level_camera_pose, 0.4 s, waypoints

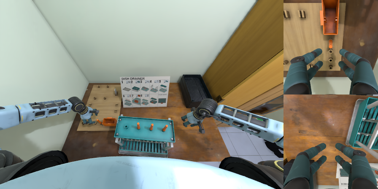R 308 621 200, 0 100 0, -100 0 -6, 22, tips 19 -19 131, 19 19 131, -19 19 131, -19 -19 131. L -371 691 258, 1 100 0, 0 0 -100, 42, tips 18 29 131, 19 -29 131, -19 -29 131, -19 29 131. Base. Camera 830, 0 82 57, 100 0 0
R577655300500600500400500494022t500500500i500500500m500500500r500500500 L407673314501600500500500400042t500500500i500500500m500500500r500500500 B500500500

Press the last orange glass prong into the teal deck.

R577655300500600500400500495022t500500499i500501500r500499500 L407678314501600501501501400042
